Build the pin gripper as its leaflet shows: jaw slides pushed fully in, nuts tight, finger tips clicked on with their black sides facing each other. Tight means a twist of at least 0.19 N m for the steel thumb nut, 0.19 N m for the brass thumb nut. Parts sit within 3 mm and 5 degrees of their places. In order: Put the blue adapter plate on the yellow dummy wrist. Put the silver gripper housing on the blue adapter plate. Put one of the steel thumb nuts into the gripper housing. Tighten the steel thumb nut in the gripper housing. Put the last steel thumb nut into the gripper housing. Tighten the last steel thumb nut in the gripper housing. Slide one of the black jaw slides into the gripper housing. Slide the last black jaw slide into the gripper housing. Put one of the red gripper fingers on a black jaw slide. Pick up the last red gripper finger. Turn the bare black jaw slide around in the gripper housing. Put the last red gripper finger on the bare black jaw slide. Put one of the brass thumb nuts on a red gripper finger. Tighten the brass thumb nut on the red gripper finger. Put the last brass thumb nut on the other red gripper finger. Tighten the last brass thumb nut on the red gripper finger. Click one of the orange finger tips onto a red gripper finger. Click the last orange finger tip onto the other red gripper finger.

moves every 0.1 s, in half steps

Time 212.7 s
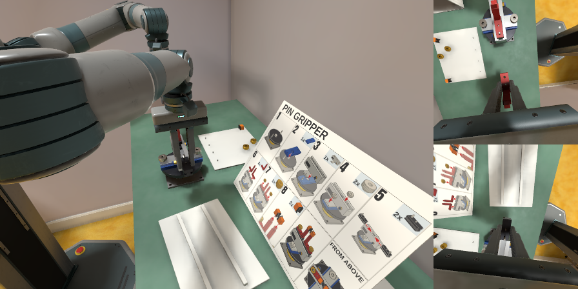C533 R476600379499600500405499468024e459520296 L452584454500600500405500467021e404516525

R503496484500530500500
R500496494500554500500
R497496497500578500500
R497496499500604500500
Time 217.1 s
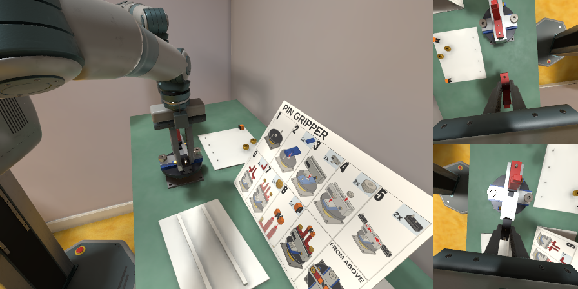C533 R475600382500600500595500532024e456504304 L452584454500600500405500467021e404516525

R487494530
R481494546e502498546
R479494557e502498556
R479494557
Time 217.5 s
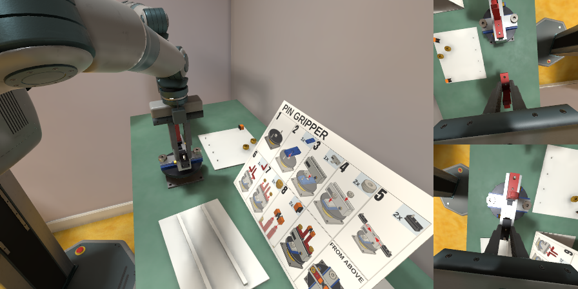C533 R473600389500600500595500532024e456503310 L452584454500600500405500467021e404516525

R478494556
R483494544
R485494532
hold
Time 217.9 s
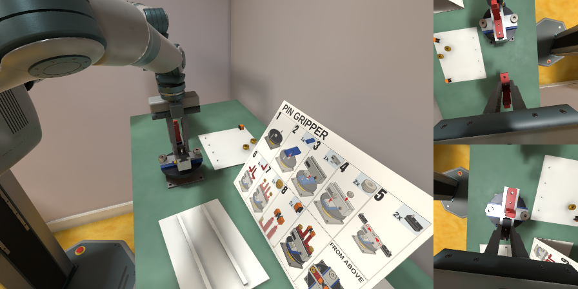C533 R471600396500600500595500532024e456503317 L452584454500600500405500467021e404516525

hold
hold
R496494501
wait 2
R496494501500500500521
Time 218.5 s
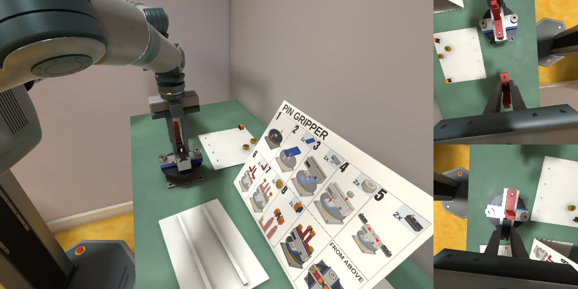C533 R470600396500600500595500532024e456503318 L452584454500600500405500467021e404516525

hold
hold
hold
R499490496 L499488496
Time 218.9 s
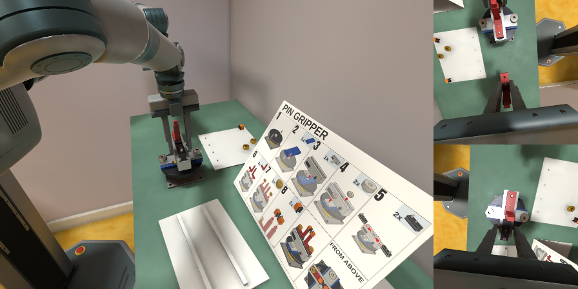C533 R470599397500600500595500532045e455503318 L451584454500600500405500467021e404516525

R499472496 L499470496
R498454492 L501444489
R495444485 L503420478e515458480
R491444461500502500500 L512408452e536444463
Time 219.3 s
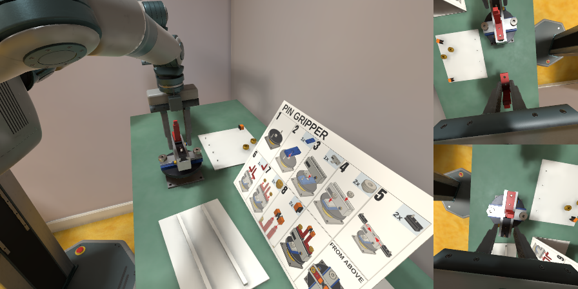C533 R470594396500600500595500532045e454500317 L452578453500600500405500467021e405513524

R487448428501504502500 L519408424e555430444
R484456398501506502500 L530420398e576428425
R478466375500510500500 L534438379e587432411
R476474361500512500500 L538458370e592442401
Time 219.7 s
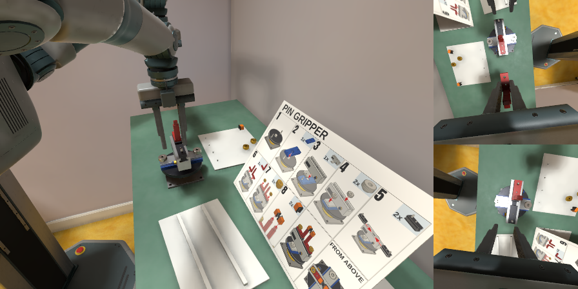C533 R468587384500600500596500530045e452494303 L456565440500600500405500467021e415502514

R473482353500514500500 L538476366e593452392
R473488351500514500500 L538492364e592464388
R472494349500514500500 L539508361e591476386
R472500349499514503500 L538528366e587490385
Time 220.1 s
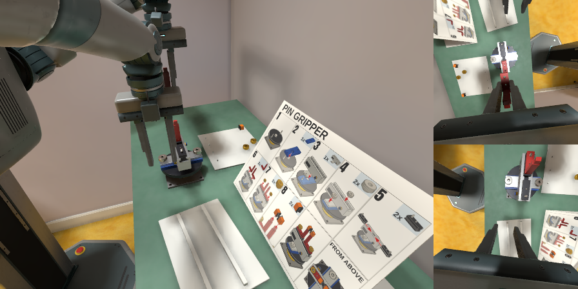C533 R465585361501600501597499522045e446491282 L463563420500600500405500467021e429495497

R472504349499514503500 L538546370e584504389
R471510352499516503500 L532568386e575518400
R471514354498516501500 L525586410
R474520363498514501500 L516596438
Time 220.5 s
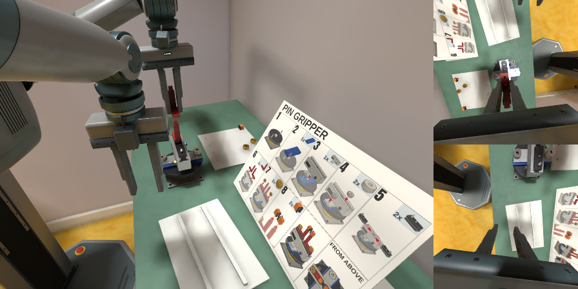C533 R462586338500600501599500514045e437493260 L469572401500600501406500467021e441496481

R477524377498510501500 L508596466
R479530397498508501500 L503586484
R482534418 L501574496
R487534441 L498556501
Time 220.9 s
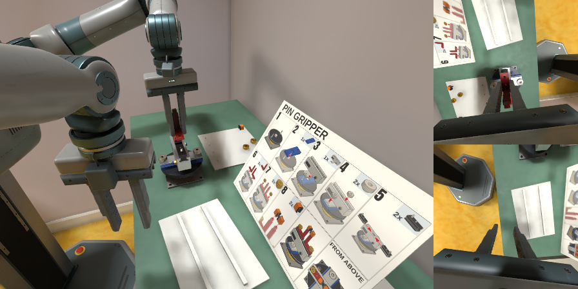C533 R459591320500600500600500509045e428498245 L470586397500600500405500467021e447504477

R490530463e486520475 L498540501e510520497
R496522480e496512489 L496524501
Re501506497
hold
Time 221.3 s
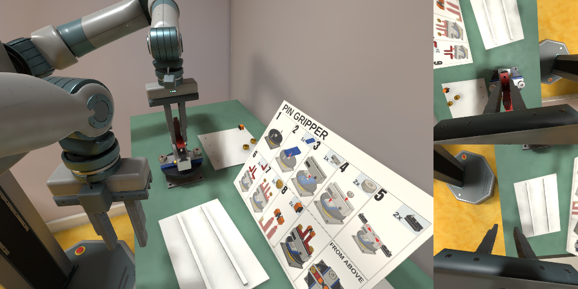C533 R458595315500600500600500509045e426501241 L470591397500600500405500467021e448506477

hold
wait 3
R497500503 L499498503
L497498505
hold
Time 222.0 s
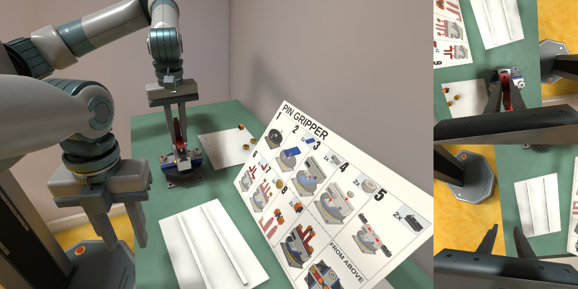C533 R458595315500600500600500509045e426501241 L470591397500600500405500467021e448506477

R499500503
L499498503
hold
hold
L498506501
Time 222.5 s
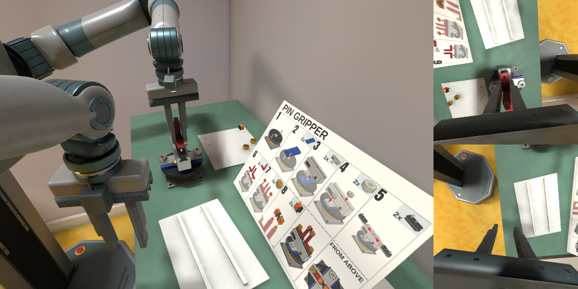C533 R458595316500600500600500509045e426501242 L470591397500600500405500467021e447506478

L498512501
L498518501500498500500
L498518501
hold
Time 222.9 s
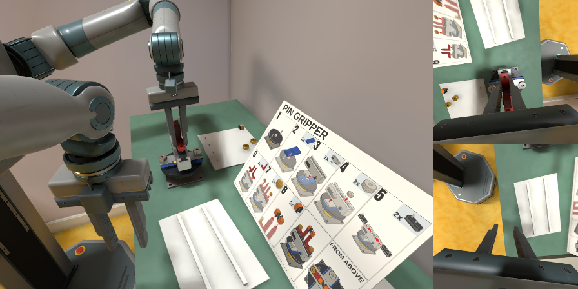C533 R458595316500600500600500509045e426501242 L470594397500600500406500467021e448507477

L498506501
hold
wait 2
L498506501
L498514501
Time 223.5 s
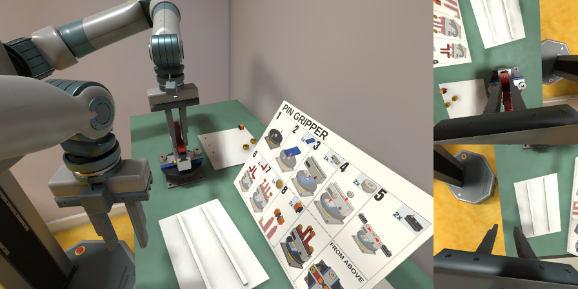C533 R458595316500600500600500509045e426501242 L470595397500600500406500467021e448508477

L498518501
L498516501
hold
hold
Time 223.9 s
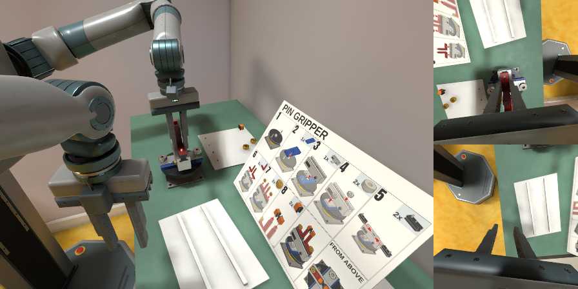C533 R458595316500600500600500509045e426501242 L470597397500600500406500466021e449510477

hold
R498498501 L498502501500500500517
hold
hold
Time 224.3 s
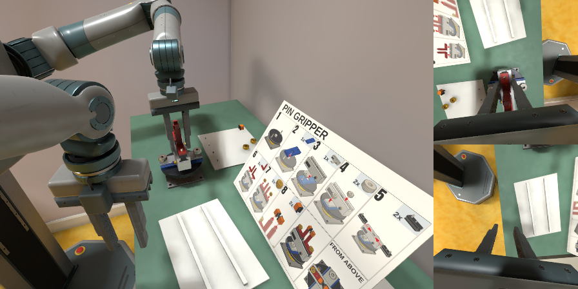C533 R458595316500600500600500509045e426501242 L470598397500600500406500466038e449510477

hold
L496496501
L496486501
L498474501
